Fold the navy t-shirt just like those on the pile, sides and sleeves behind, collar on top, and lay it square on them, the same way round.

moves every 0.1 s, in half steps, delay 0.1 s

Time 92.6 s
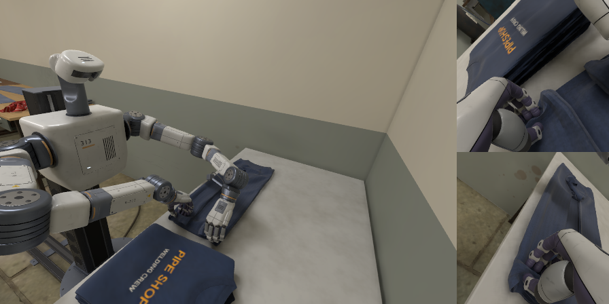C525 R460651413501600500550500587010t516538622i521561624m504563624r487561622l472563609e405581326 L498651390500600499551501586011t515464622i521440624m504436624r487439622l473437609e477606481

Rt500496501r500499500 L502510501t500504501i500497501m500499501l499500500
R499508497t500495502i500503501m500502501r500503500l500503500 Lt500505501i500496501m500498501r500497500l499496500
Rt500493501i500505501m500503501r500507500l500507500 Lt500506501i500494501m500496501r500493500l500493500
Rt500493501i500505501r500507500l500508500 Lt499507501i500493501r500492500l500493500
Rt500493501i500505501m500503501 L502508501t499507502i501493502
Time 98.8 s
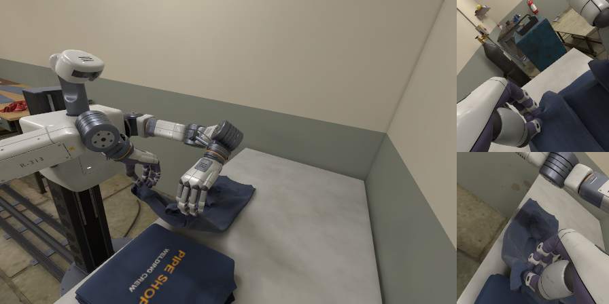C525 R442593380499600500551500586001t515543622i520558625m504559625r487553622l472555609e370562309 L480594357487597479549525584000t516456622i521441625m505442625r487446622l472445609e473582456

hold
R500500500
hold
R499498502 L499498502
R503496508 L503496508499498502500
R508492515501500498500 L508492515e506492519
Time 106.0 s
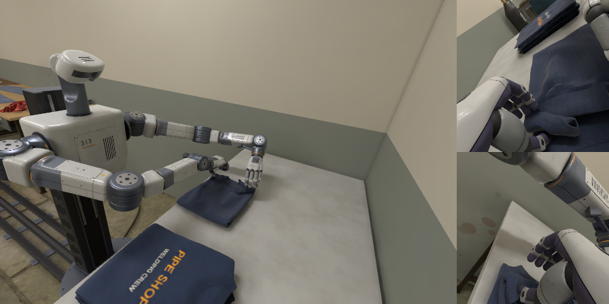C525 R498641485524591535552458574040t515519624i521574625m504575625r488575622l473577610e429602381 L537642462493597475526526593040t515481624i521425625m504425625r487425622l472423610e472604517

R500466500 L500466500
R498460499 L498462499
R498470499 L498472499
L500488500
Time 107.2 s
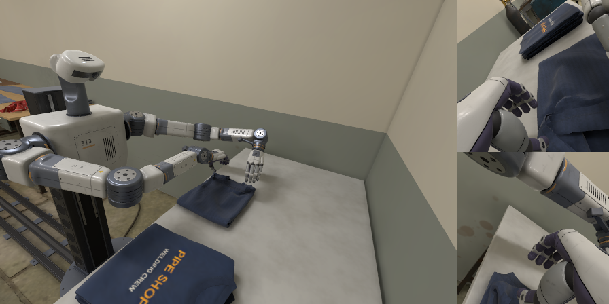C525 R497631483524591534552459575046t515517624i521577625m504577625r488578622l473580610e430597379 L535632461493597476526525593046t515483624i521423625m504423625r487423621l472420610e473601518

R480474463494498504500 L481474462505506498500
R476482462494498504500 L478480458505506498500
R475490456493498505500 L476488455505506498500
R470498452490498506500 L474496449506508496500e504494491
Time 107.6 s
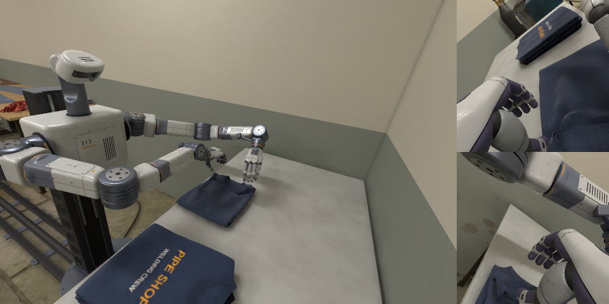C525 R493626476522593531552462576046t515517624i521577625m504577625r488578622l473580610e429592371 L532627454493598480530522593046t515483624i521423625m504423625r487423621l472420610e473599517

R467500448489498508500 L471500441508508497500
R467502444487496509500 L470502439508508497500
R466504441487496509500 L466504434508508497500
R466504439487496509500 L466504434506508496500
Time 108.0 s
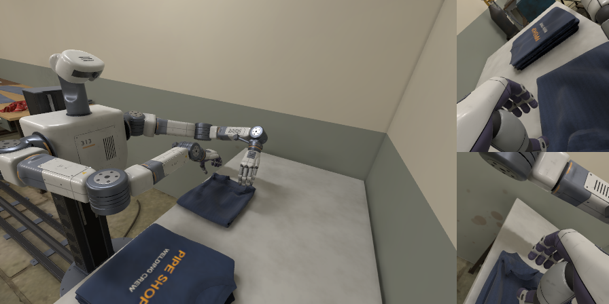C525 R487626466517595525553470580046t515517624i521577625m504577625r488578622l473580610e427589362 L526627443494599485535516592046t515483624i521423625m504423625r487423621l472420610e474599514

R463506439487498509500 L465504431506508496500
R464506438487496509500e482480451 L466504434508508497500
R465508440488496507500e480480455 L466504434508510497500e511494463
R466510441489496508500e480486455 L466506437508508497500
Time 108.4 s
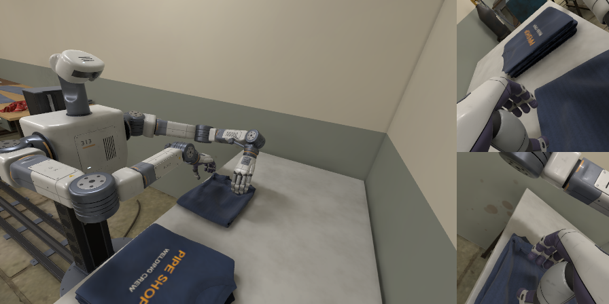C525 R480627454511598517552480583046t515517624i521577625m504577625r488578622l473580610e424587353 L519628430496599490540511591046t515483624i521423625m504423625r487423621l472420610e476600508

R466510443489498508500 L466508437505508498500
R467514446489498508500 L467512439505506498500
R469516449490498506500 L470516443504506497500
R472520453490498506500 L474518449504504497500
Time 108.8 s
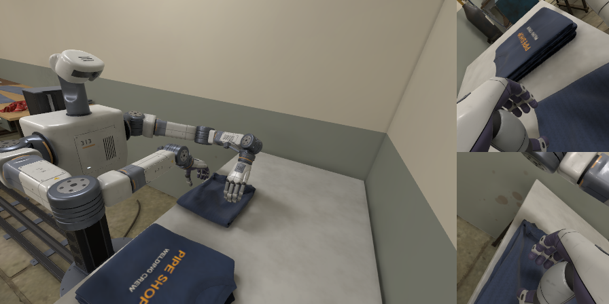C525 R473629444507599511552487585046t515517624i521577625m504577625r488578622l473580610e419584344 L514629420497600494545507589046t515483624i521423625m504423625r487423621l472420610e477599501

R473522455491500505500 L475522452504504497500
R476522459491500505500 L476522457504504497500
R478520463493500505500 L478522458504504497500
R481520466493498505500 L480520463503504499500
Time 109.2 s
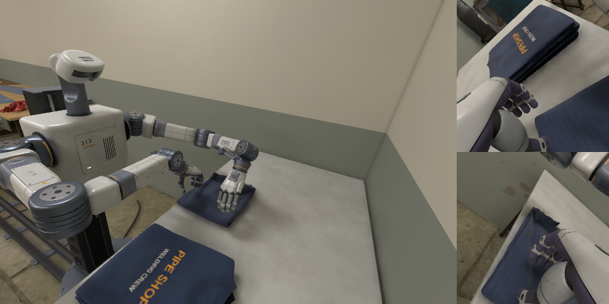C525 R467634434503600504551495586046t515517624i521577625m504577625r488578622l473580610e415585338 L508633409499600497548503588046t515483624i521423625m504423625r487423621l472420610e478601495

R481518471494498504500e486498480 L483518467503504499500
R486514478e488496488 L487514476
R493506488497500501500 L493508488
hold
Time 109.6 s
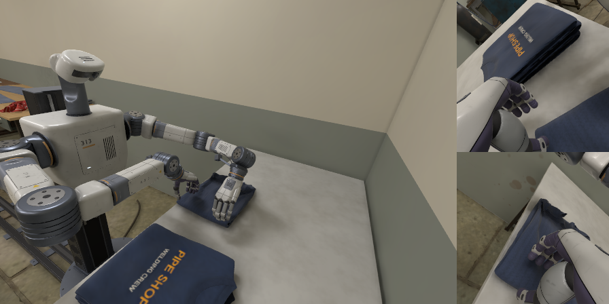C525 R464637428501600500551499586046t515517624i521577625m504577625r488578622l473580610e413585334 L504637403500600499550501587046t515483624i521423625m504423625r487423621l472420610e478602490

hold
hold
Rl500499500 Ll500501500
R501504503 L501502503503500499500
R504506506503500499500i500499500m500499500r500499500 L502506505t500499500i500501500m500501500
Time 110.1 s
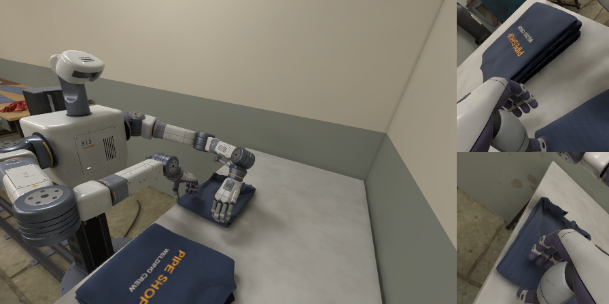C525 R463637427500600500551500586046t515517624i521577625m504577625r488578622l473580610e412584334 L504637403500600499550501587046t515484624i521423625m504423625r487423621l472420610e478602490

R505510509t500501500 L504508506503502499500
R503510508505500498500 L504510506503502499500
R503510508 L504510506504502497500
R503508508504502497500 L503510508
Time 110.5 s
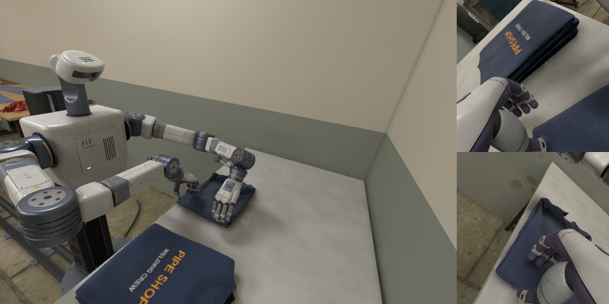C525 R464639429501600501551498586044t515517624i521577625m504576625r488577622l473579610e413586335 L505638404501600501551499586044t515483624i521424625m504423625r487423621l472421610e478603490

R503508508i500499500l500499500 L503510508504500497500m500501500r500501500l500501500
R501512507503502499500 L504512506504500497500
R502512505505500498500 L503512504505502498500
R503512504 L503512504
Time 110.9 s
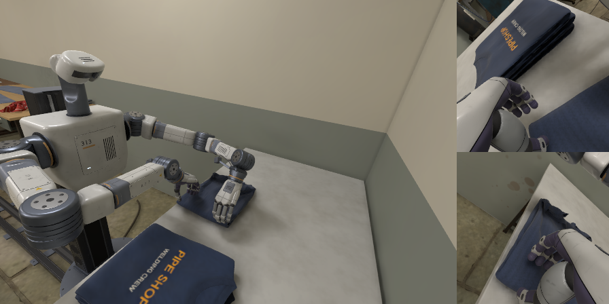C525 R464640430502600503551496586044t515517624i521576625m504576625r488577622l473579610e413588335 L505640405502600503551496586044t515483624i521424625m504424625r487423622l472421610e478603491

R503510504504500497500 L503512504504502497500
R502512505t500503500i500499500m500499500r500499500 L502512505504500497500t500499500i500501500r500501500e501494503
R500512504503500499500t500501500 L501512503
R499514502503500499500 L499510502503500499500
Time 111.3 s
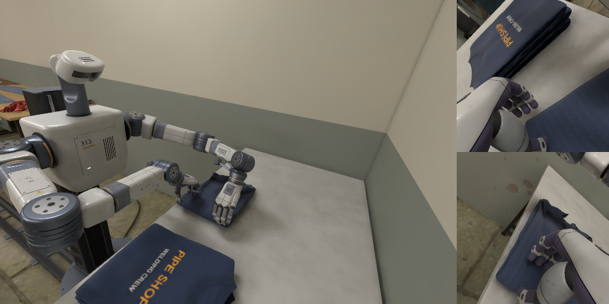C525 R465642431503600506551493586044t515517624i521576625m504576625r488577622l473578610e413590335 L506642406504600506552493585044t515483624i521424625m504424625r487423622l472422610e478603490

R501514498503502499500 L500514500
R500514500503502499500 L500514500503502499500
R500512500503500499500 L500514500
R500512500503500499500 L500512500503500499500
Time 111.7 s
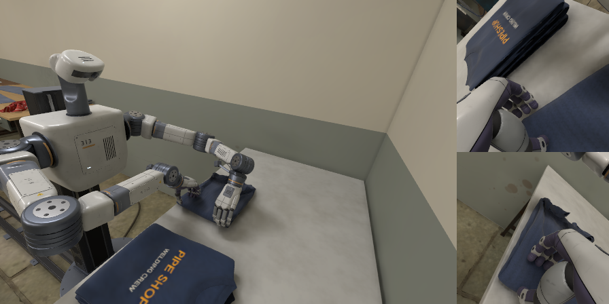C525 R465645431504600507552492585042t515518624i521575625m504575625r488576622l473578610e413592335 L506645406504600507552491585043t515482624i521425625m504424625r487424622l472422610e478603490

R500512500 L500512500
R500512500501500498500 L500512500
R500512500 L500514500501500498500
R500514500501500498500 L500514500
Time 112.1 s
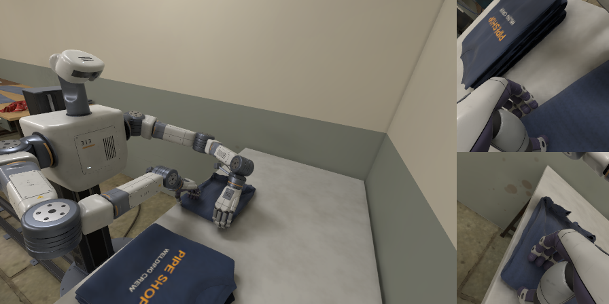C525 R465647431504600509552490585042t515518624i521575625m504575625r488576622l473578610e412594334 L506647406505600509552490585042t515482624i521425625m504424625r487424622l472422610e477604490

L498510499
R500506500
hold
hold
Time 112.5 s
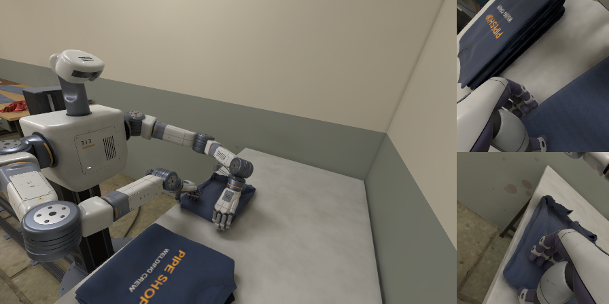C525 R465649431505599509552489585042t515518624i521575625m504575625r488576622l473578610e412595334 L506649406505599509552489585043t515482624i521425625m504424625r487424622l472422610e477605490

Ri500501500
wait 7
R500504500 L500504500
R500506500 L500506500
R502508501 L500508500
R502508501 L502508501
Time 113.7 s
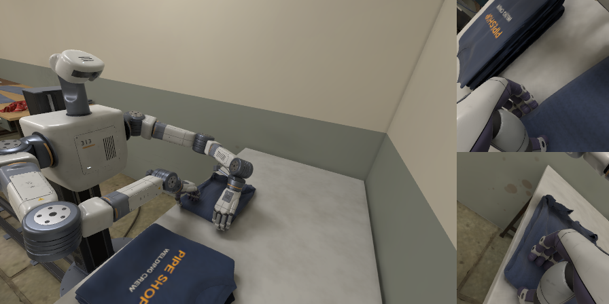C525 R465650431505599509552489585042t515518624i521575625m504575625r488576622l473578610e412596334 L506650406505599509552489585043t515482624i521425625m504424625r487424622l472422610e477605490

L502508501
R500506500 L502508501
Ri499500501 L500508500
Rt500501500r500495500l500495500 Lr500504500l500505500
R502506501t501510499i500496500m500498500r500494500l500494500 L502508501t501489498i500506499m500503499r500506500l500506500
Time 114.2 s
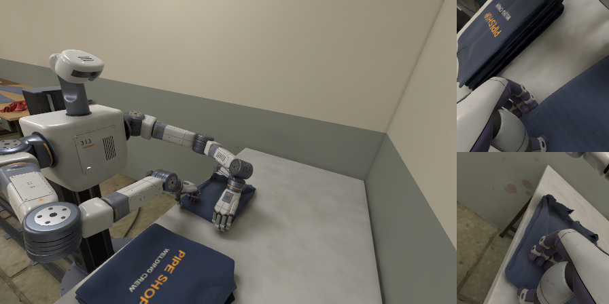C525 R465651432506599509552489585042t515518624i521575625m504575625r488576622l473578610e412596334 L506651406506599509552489585042t515482624i521425625m504424625r487424622l472422610e477605490

Rt501519496i500491498m500495499l500494500 Lt502480496i500510498m500505499
R501508498t501522495i500489497m500494499r500496500l500496500 Lt502473493i499514497m500507498
R501508498t501512497i500491498r500496500l500496500 L500508500t502479495r500502500l500503500
Rt500501500i500496500r500496500l500496500 Lt501489498i500506499m500504500r500504500l500504500
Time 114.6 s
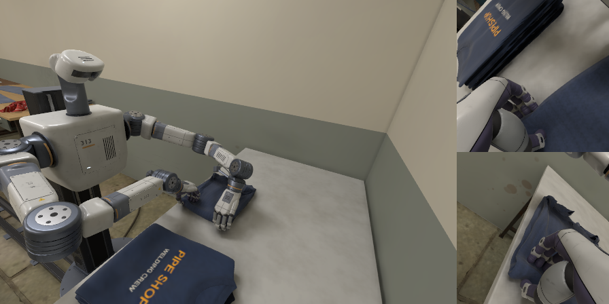C525 R465651432506599510552489585022t516533622i521569624m504571624r488570622l472572610e412597334 L506651407506599509552489585026t516471622i521432624m504429624r487430622l472427610e477605490

Rt500496502 Lt500498501i500502501r500504500l500504500
Rt500494502i500500501m500499501r500500499l500500499 Lt500502501i500499501m500500501r500502500l500501500
Rt500492502i500502500m500502501 Lt499509503i500495502m500498502r500502500l500501500
Rt500490502i500502501m500499501r500503500l500503500 Lt499513503m500499501r500497500l500497500
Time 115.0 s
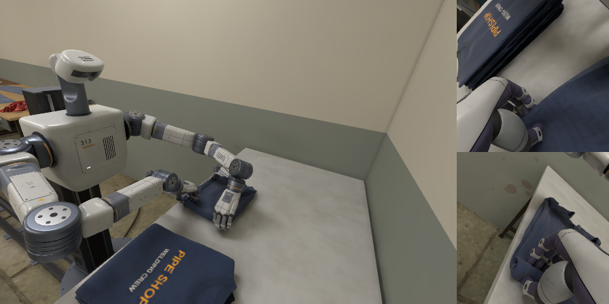C525 R465651432506599510552489585020t515533622i521567625m504570624r488567622l472568610e412597334 L506651407506599509552489585016t516464622i521435624m504432624r487433622l472431610e477605490

Rt500495502m500500501r500499500l500499500 L502510501t499508503i500498501m500499501r500502500l500502500
R501508498t500508499i500496500m500499500r500497500l500497500 Lt500498500i500504499m500502499r500503500l500503500
Rt502521494i500491498m501496499 L503510504t501489498i500508498m500503499
Rt502527491i500487496m501493498r500497500l500497500 Lt501487497i500509498m500504499r500503500l501503500
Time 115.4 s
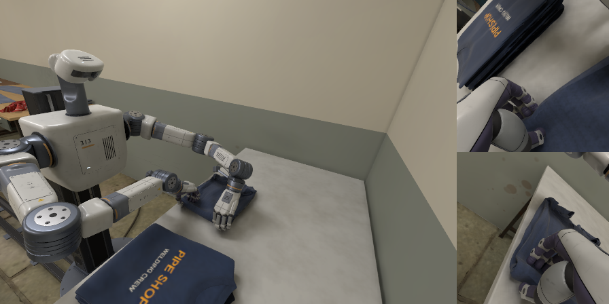C525 R465651432506599510552488585028t515526625i521568625m504570625r488567621l472568609e412597334 L506651406506599509552489585025t515471624i521432626m504430625r487434622l472432610e477605489

Ri500488496r500498500 L502508501t502486496i500507498m500504499
Rt502515494i500488497m500494499 Lt502481493i500510498m501506499r500502500l500502500
Rt502514494i500488497m500495499r500498500l500499500 Lt503480492i500510497r500502500
Rt502515494m500495499l500499500 Lt502481492i499511497m500505499l500502500
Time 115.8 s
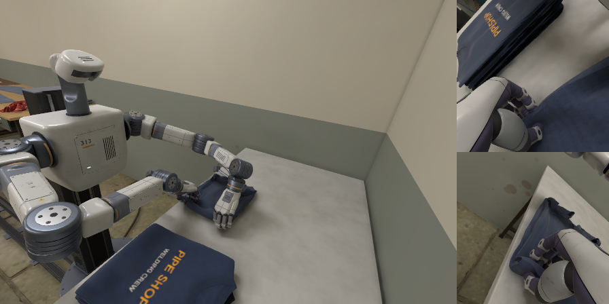C525 R465651432506599510552488585009t516541621i521564624m504566624r488565621l472566609e412597334 L506651407506599509552489585011t515463622i521438624m504435624r487437622l473435610e477605490

Rt502516494i499487496m500494499r500497500l500498500 Lt502481492i499511496m500505498r500503500l500502500
Rt502516493i499487496r500497500l500498500 L501510498t502481492l500502500
Rt502516493i499486496r500497500l500498500 Lt503480492i500511496m500505498l500502500
Rt502517493m500494498r500497500l500498500
Ri500485496 L501508498i500512497m500505499r500502499
Rm500493498r500497499 Li499512496l500501500
Rt502518492r500496499l500499500 Lt502480491i499513496m500505499r500503500
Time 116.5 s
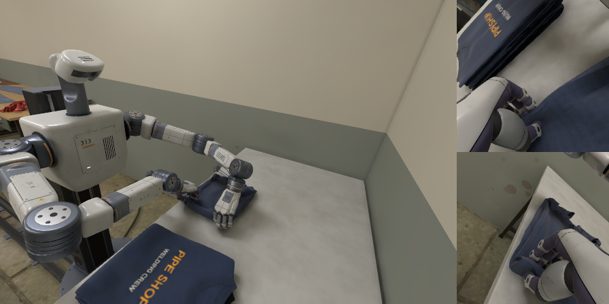C525 R465651432506599510552488585008t516541622i521564625m504565624r487563622l472562609e412597334 L506651407506599509552489585007t516461622i521440625m504438624r487440622l472439610e477605490

Ri499484495 Lt502479491m500506498l500502500
Rm500493498l500499500
hold
Li500513495
Rt502519492l500499500
Lt503478490r501502499
hold
R499506497t502519491m501493498r500497500 L502506501
R501500498 L502500501
R501492498498502504500 L502494501
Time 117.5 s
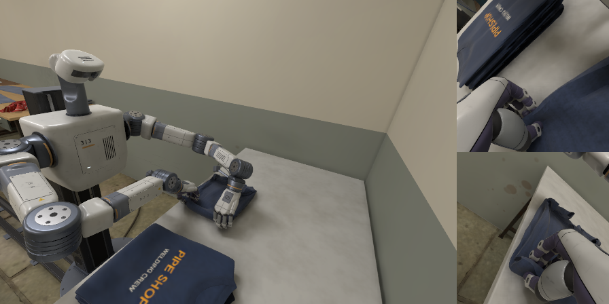C525 R465650432506599510552488585007t516541622i521564625m504564625r487561622l472560609e412596334 L506651407506599509552489585007t516461622i522440624m504439624r488441622l472441610e477605490

R501486498t502519491r501496499 L502486501499502502500
R502478501496502503500 L502478501
R501472503t502519491i499484494 L504470502497502501500
R502466505496500503500l500499500 L504466502497500501500
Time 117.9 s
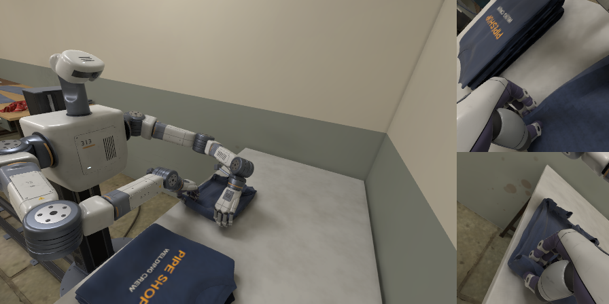C525 R465648432505600509553490584006t516542622i521563625m505563625r487560623l472560609e412595335 L506648407505600509553490584006t516460622i522440625m504439624r488442622l472441610e477604490

R502464505 L503464504496500503500i499514495
R504460506 L504460506496500503500
R505456507497502501500 L505456507494500504500
R506450510 L506450510494500504500
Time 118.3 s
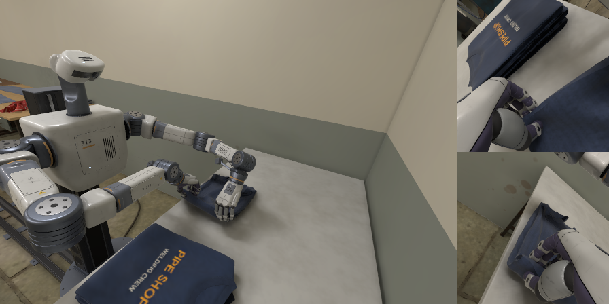C525 R466641433503600507553492585006t516541622i521563625m505562625r487560623l472559609e414591336 L507641407504600506553493585006t516460622i522439625m504439624r488442622l472441610e478602490

R507450512 L507450512494500504500
R507448512e509466513 L509446513494500504500t502479491e502488505
R509444513i500484495m500493498 L509444513493500505500e503478508
R509440513499500502500 L509442513493500505500m501506498l500501500e503474508
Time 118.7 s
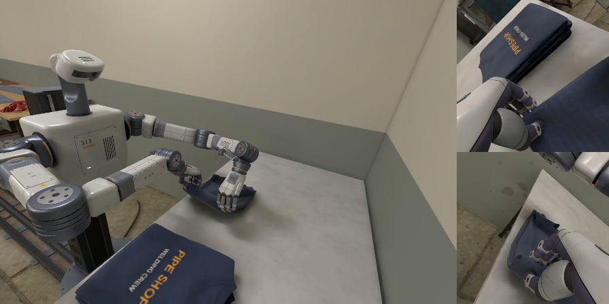C525 R467632435503600506553493584006t516541622i521563625m505562625r487560623l472559609e415585338 L508632409501600502553498585006t516460622i522439625m504439624r488442622l472441610e478599492

R509438513t502520491 L508440515493500505500t502479490r500502500e505468509
R507438512497500501500i499483494m500493497 L508438515491500505500i498515495
R507436512495500502500t502521491r500496499l500499500 L508436515490500506500t502478490
R509434513 L509434513490500506500
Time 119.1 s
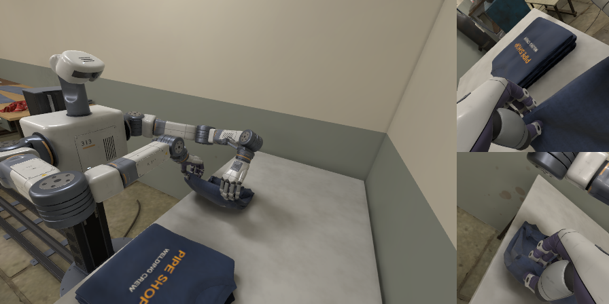C525 R469620437502600505553494584006t516541622i522563626m504562625r488560623l472559609e417578341 L509620412498600497553504585006t516459622i522439625m505439624r488442622l472442610e479594493

R508434515496498503500 L509434513490500506500
R508434515496498503500m500493497e507458526 L509434513490500506500i500516494l500501500
R507434512496500503500 L507434512490500506500
R506434510496500503500 L505434512490500506500
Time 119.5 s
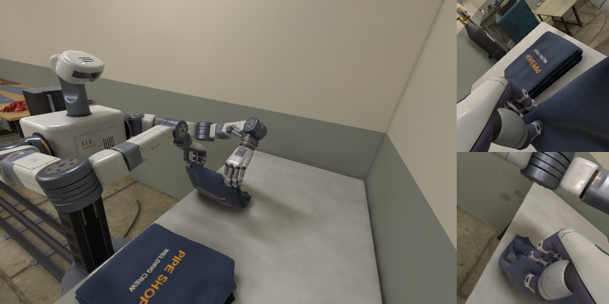C525 R470607440500600502553498585006t516541622i521562626m504562625r487559623l472558609e419571346 L511607414493599490553512584005t516459622i520438625m505439625r488442622l472442610e479590494

R505434507496500503500 L505436509490500506500m500507497r500502499
R504434506496500503500 L505436507490498506500
R501436503495500502500 L503436504490498506500
R501440503494498504500 L503438504490498506500
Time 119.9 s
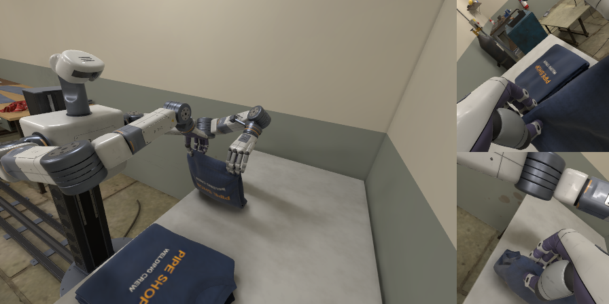C525 R471594441498600500553501585006t516541622i521562626m504562625r487559623l472558609e420564351 L512595416489598483552520583005t516459622i521438625m504439625r488443622l472443610e479585492

R502440501494498504500 L502440501491498505500
R502442501494498504500e498460528 L504444502491498505500
R503444499494498504500 L504446502491500505500
R503448499494498504500 L504448502494500504500
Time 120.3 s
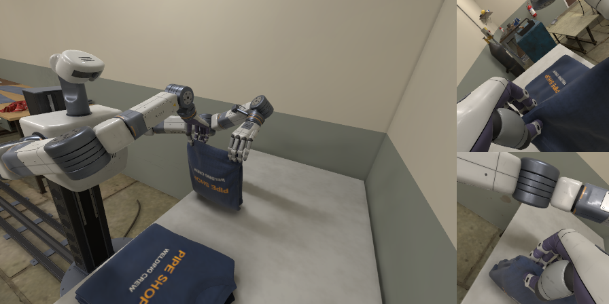C525 R472584441497600496552505585006t516541623i521562626m504562625r487559623l472558609e420557356 L512584416486597478550526583005t516459622i521438625m504439625r488443622l472443610e479580490

R502452501494500504500t502522490e491460527 L502450501494500504500
R503456499495500502500e486452524 L502454501494498504500e497470492
R501458498495500502500e482450522 L502458501494498504500e496472494
R500462500495498502500e485458522 L502462501495498502500
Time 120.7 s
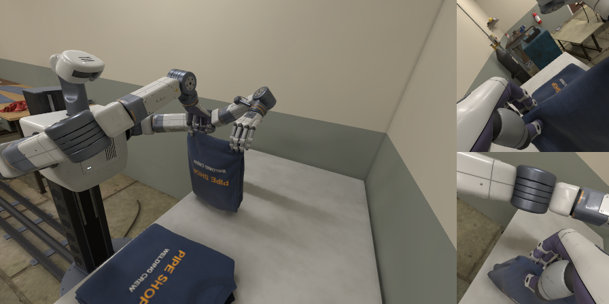C525 R472573441494599492551510585006t516541623i521562626m504561625r487559623l472558609e418549361 L513573416483595473549532581005t516459622i521438626m504439625r488443622l472443610e479575488

R500464500e487464522 L501466498495500502500
R501470498496500503500e489472519 L501470498495500502500
R501474498e489476517 L503476499496500503500
R501480498497500501500e491478513 L502480501496498503500
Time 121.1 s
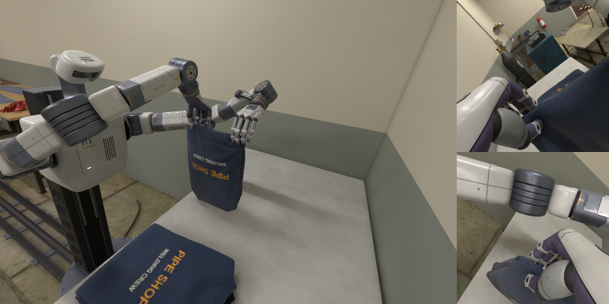C525 R472567441493599489550513585006t516541623i521562626m504561625r487559623l472558609e416542365 L513567416482593469548536580005t516459622i521438626m504439625r488443622l472443610e478571486

R500484500e492482512 L500484500
R500488500e494486508 L500490500
hold
hold
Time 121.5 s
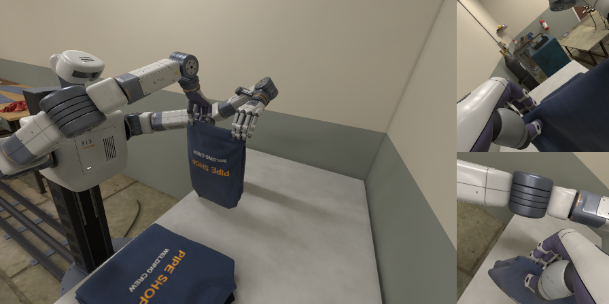C525 R472563441492599488550515585006t516541623i521562626m504561625r487559623l472558609e414538367 L513563416481593468547537580005t516459622i521438626m504439625r488443622l472443610e478569485

hold
R500500500499500502500
hold
hold
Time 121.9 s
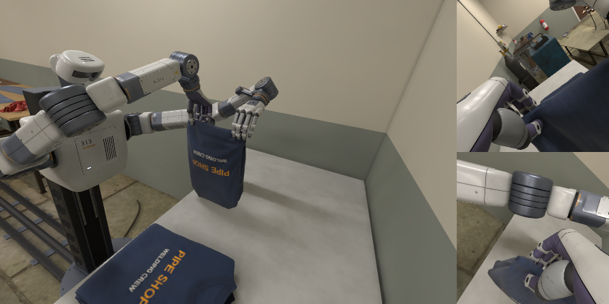C525 R472563440492599487550515585006t516541623i521562626m504561625r487559623l472558609e414538368 L513563416481593468547537580005t516459622i521438626m504439625r488443622l472443610e478568485

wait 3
R499498497500498500500 L500496500
R500496496e493490501 L501494498499498502500
R499492493497496501500e489484504 L502492496
R498488490e490482506 L501490494497496501500
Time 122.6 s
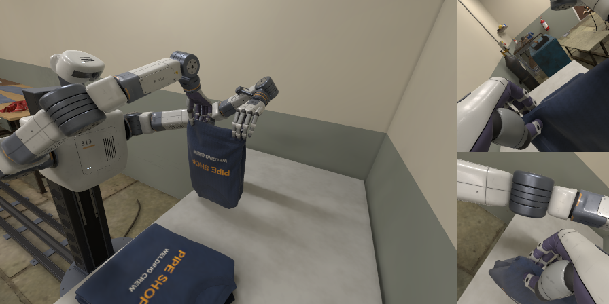C525 R472563440492599487549515586006t516541623i521562626m504561625r487559622l472558609e414538368 L514563416481593468546538580005t516459622i521438626m504439625r488443622l472443610e478568485

R497486487495494502500e494488508 L501486494497494501500
R497484483495494502500 L504484493497492501500
R496482480494492504500 L504482491497492501500
R495482478494492504500 L503480488495492502500
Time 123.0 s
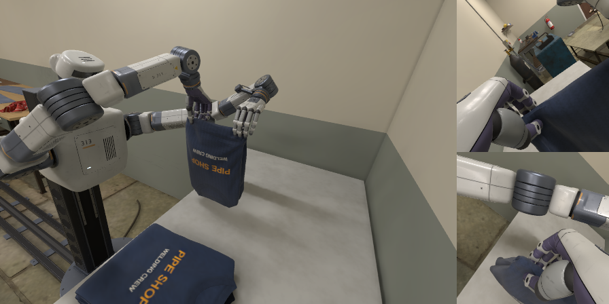C525 R472560437491598484546519587006t516540623i521562626m504561625r487559622l472558609e412535369 L514560414481592465543539581005t516459622i521438626m504439625r488443622l472443610e478567484

R497480474492490503500 L504480487495492502500
R498480472492490503500 L504480487495490502500
R498480468491488505500 L505480485495488502500
R495482464491488505500 L505482485494488504500
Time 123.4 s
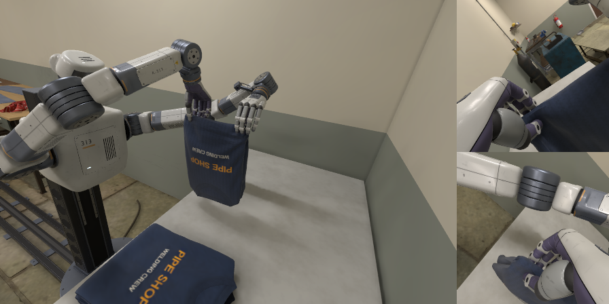C525 R471557433490597479541523588006t516540623i521562625m504561625r487559622l472558609e412534370 L515557412482591462538542582005t516459622i522438626m504439625r488443622l472443610e477566484

R495484460489486504500 L506484483492486503500
R495486455487484505500 L505486480492484503500
R498488450485480504500 L506488478493480501500
R498490445483478503500 L506490478490478502500
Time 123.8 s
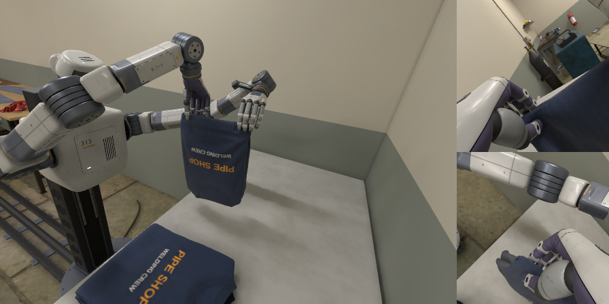C525 R470553423490595470530531590006t517540623i521562625m504561624r487558622l472558609e412534371 L516553408485588456528547584005t516459622i522438626m504439625r488443622l472443610e478567485

R499492439481476502500e492488503 L507492477490476502500
R499492435480476504500e487482505 L506492474490474502500
R499492428480474504500e487484503 L505492471490474502500
R500492427480474504500e492492498 L505492471488474501500
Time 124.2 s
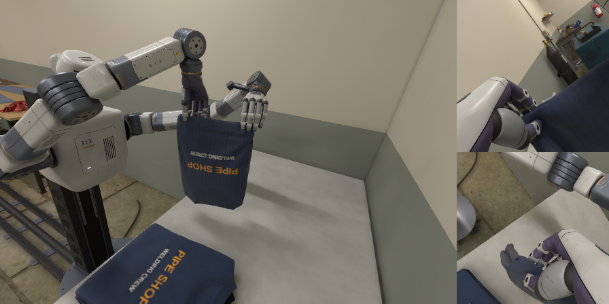C525 R470551411494590458515543589006t517540623i521562625m504561624r487558622l472558609e411532372 L517551403492585449514552584005t515459622i522438626m504439625r488443622l472443610e478570489

R501496425480474504500 L506496470488474501500
R504498424479472501500 L505498467488472501500
R506500420480472499500 L505498467489470499500e500512522
R505498418479472497500 L502500465489470499500e501504521
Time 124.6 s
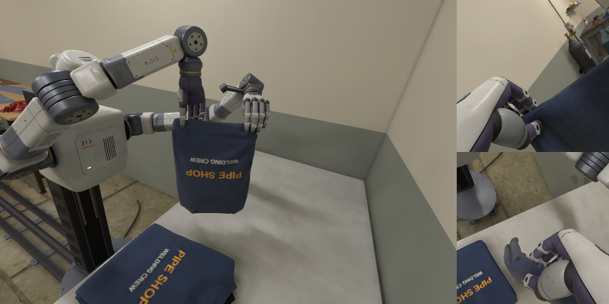C525 R471551396501584446498554584006t518540623i521561625m504560624r487558622l472558609e410531370 L519550397501581442499558581005t515458622i522438626m504439625r488443622l472443610e479574493

R506498416479472497500 L500498464490470497500
R507498414480470495500 L498498463490470497500
R509502413481470497500 L499500462490470497500
R512502412479470497500t500523489e477490464 L500500460490470497500m500507497
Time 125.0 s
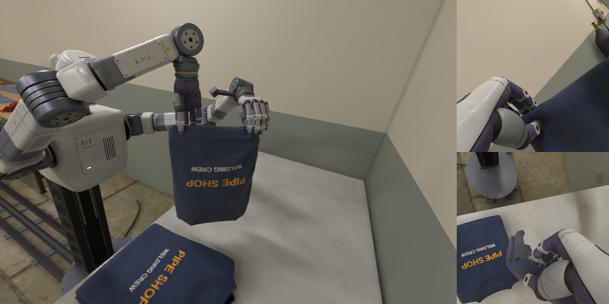C525 R472550379515576437484565575006t518540623i521561625m504560624r487558622l472558609e408531363 L519550390514578438484563576005t514458622i522438626m504439625r487443622l472443610e479575496

R514502413480470495500e471484468 L499500457490470497500
R514498413481470493500e470486465 L498500459488470497500
R514500413484472492500e475498456 L494500457491472496500
R515502414487472491500e476504453 L496500454493472496500
